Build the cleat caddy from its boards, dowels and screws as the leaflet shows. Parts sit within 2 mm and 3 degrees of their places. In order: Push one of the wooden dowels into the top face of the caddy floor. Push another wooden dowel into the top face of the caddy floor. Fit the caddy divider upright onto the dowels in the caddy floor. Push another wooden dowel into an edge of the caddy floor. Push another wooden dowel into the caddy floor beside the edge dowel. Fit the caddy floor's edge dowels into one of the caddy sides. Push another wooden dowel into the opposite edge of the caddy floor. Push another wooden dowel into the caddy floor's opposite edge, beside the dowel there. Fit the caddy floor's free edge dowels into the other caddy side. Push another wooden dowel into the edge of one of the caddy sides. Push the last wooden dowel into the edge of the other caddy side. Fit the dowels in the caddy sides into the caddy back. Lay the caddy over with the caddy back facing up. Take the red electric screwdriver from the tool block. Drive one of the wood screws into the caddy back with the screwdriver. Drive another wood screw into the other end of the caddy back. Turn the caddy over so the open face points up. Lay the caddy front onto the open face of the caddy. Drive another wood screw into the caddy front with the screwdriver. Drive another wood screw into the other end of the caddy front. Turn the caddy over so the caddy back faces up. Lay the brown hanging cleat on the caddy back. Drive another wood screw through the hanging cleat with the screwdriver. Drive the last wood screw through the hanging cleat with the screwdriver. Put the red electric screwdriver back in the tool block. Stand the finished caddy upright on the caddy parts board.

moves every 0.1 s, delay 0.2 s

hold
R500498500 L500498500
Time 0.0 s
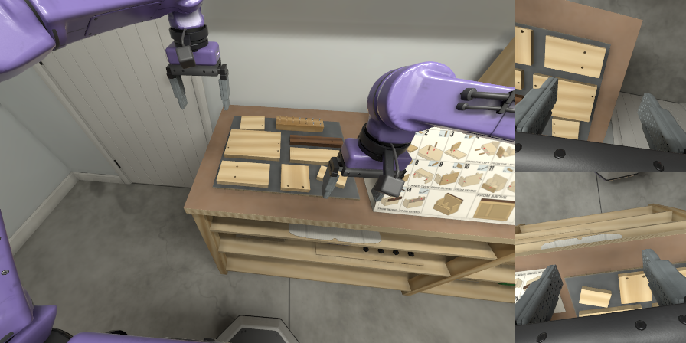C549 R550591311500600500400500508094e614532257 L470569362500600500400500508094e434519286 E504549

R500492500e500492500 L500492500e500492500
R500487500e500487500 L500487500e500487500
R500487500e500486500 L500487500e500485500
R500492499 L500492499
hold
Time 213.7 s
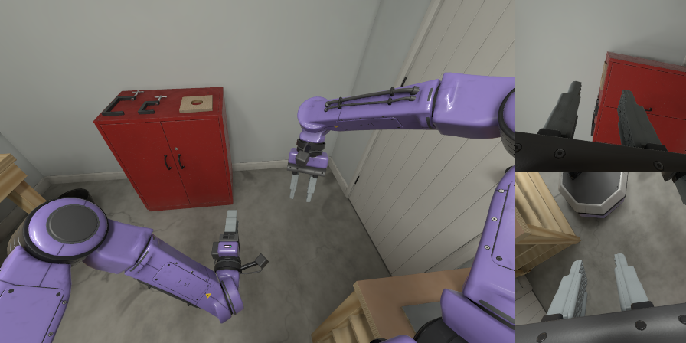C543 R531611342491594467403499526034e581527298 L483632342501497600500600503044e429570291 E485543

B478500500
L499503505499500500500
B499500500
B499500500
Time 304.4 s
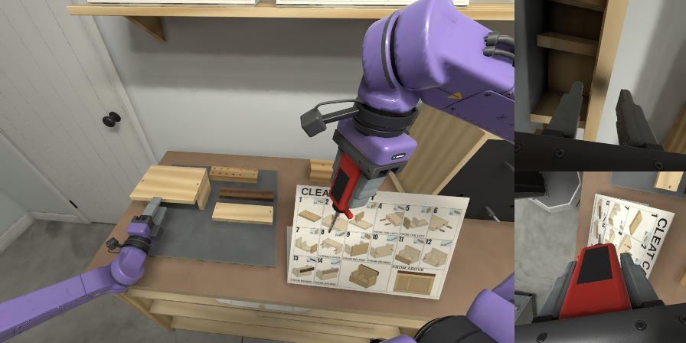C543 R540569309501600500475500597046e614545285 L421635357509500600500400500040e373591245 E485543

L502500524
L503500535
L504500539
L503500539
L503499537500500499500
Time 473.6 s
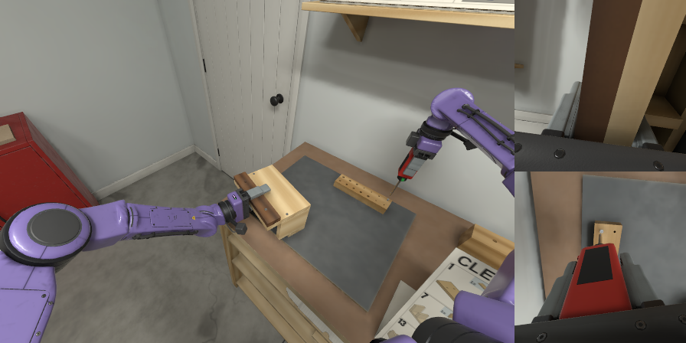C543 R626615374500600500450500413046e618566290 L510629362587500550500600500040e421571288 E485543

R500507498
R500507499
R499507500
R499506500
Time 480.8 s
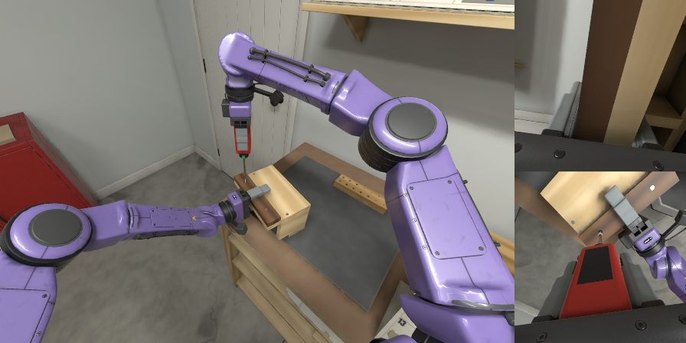C543 R491586370500600500499500400046e553544314 L510629362586500550500600500040e422572289 E485543

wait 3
R501499499
hold
hold
R500499500
hold
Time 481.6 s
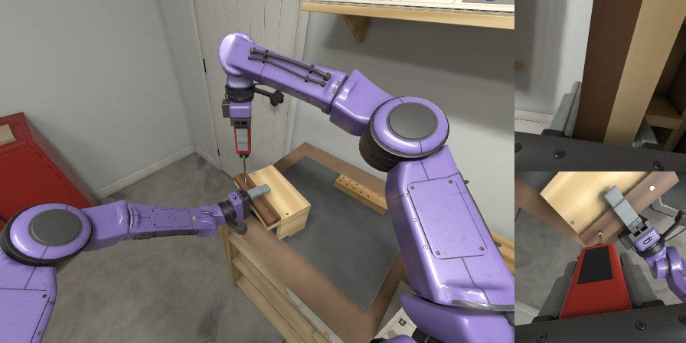C543 R492586370500600500499500400046e553543314 L510629362586500550500600500040e422571289 E485543

hold
R500502500
R500505500
R500507500
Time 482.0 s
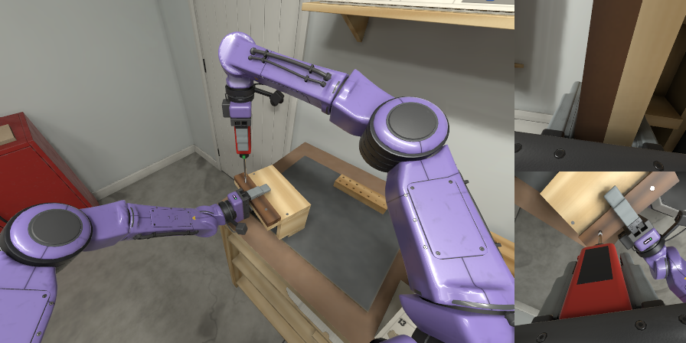C543 R491586370500600500499500400046e553544314 L510629362586500550500600500040e422571289 E485543

R500507500
R500506500
R500505499
R500504499
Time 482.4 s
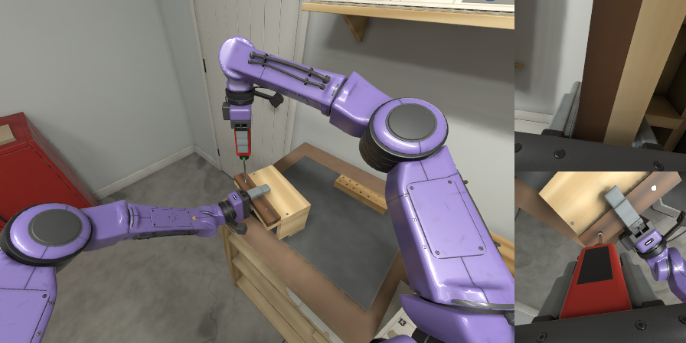C543 R491588370500600500499500400046e554544315 L510629362586500550500600500040e422571289 E485543

R500503499
hold
hold
hold
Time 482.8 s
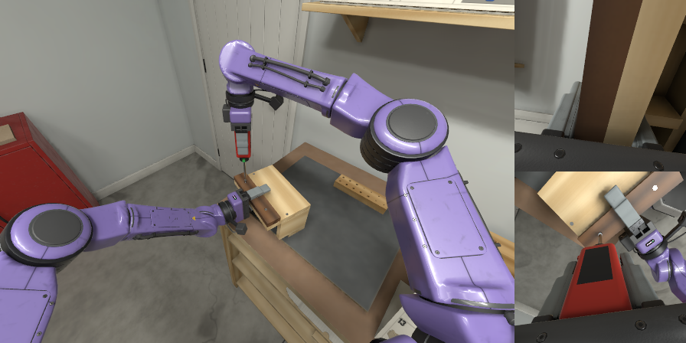C543 R491589370500600500499500400046e554544315 L510629362586499550501600500040e422572289 E485543

hold
R500505500
R501508501
R501511501
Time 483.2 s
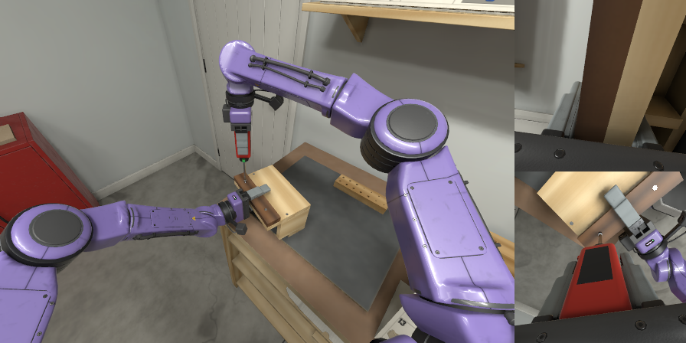C543 R491589370500600500500500400046e554544315 L510629362586499550501600500040e422572289 E485543

R501512501
R501513501
R502513501
R502514502
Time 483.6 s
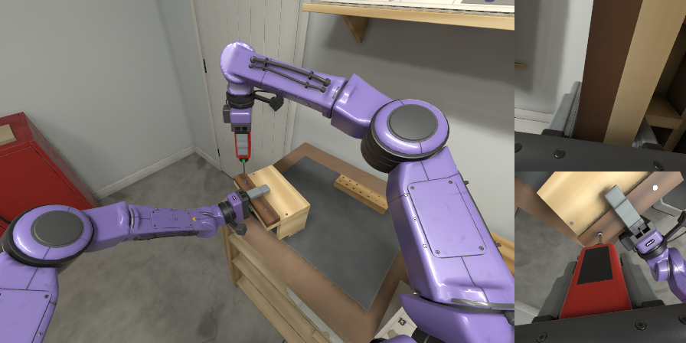C543 R491589370499600500500500400046e555545316 L510629362586498550502600501040e422573289 E485543

hold
R502514502
hold
R502514502
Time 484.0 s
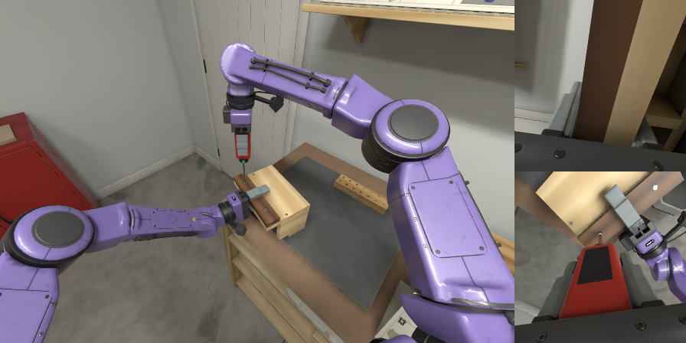C543 R491590370499600500500500400046e555545316 L510629362587498550502600501040e422573290 E485543

hold
R502514502
hold
R502514502
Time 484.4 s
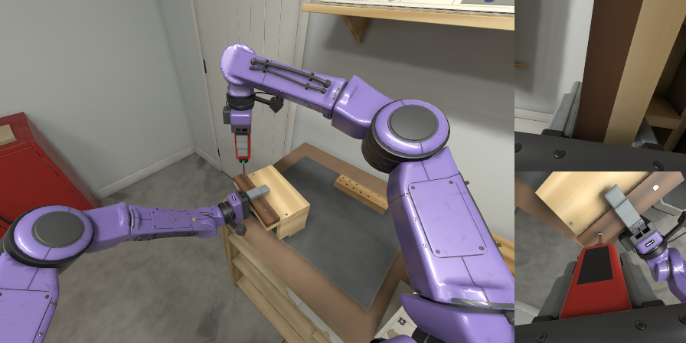C543 R491590370499600500500500400046e555545316 L510629362587498550502600501040e422573290 E485543

R502514503
R502514503
R502514503
R502514502
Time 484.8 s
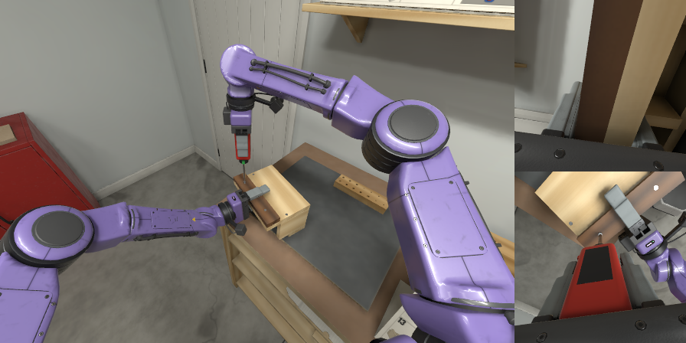C543 R491591370499600500500500400046e555545316 L510629362587498550502600501040e422573290 E485543

R502514502
R502514502
R502514502
R502514502
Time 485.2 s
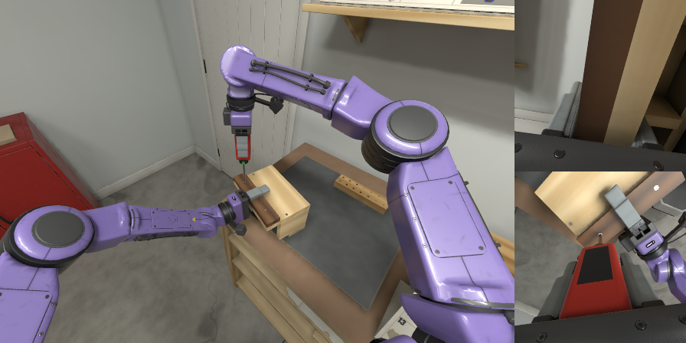C543 R491591370499600500500500400046e555545316 L510629362587498550502600501040e422573290 E485543

R502514502
R502515502
hold
hold
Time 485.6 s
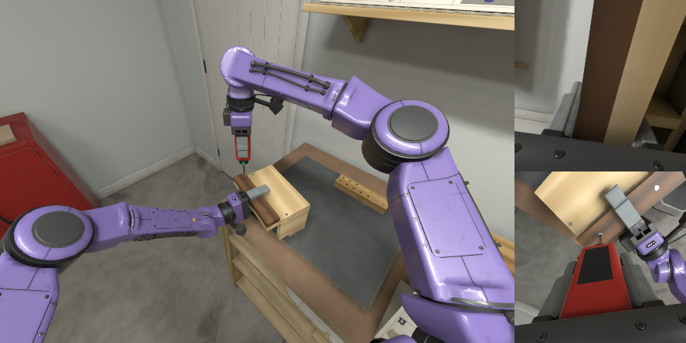C543 R491591370499600500500500400046e556545316 L510629362587498550502600501040e422573290 E485543

R502514503
R502514503
R502514503
R502515502
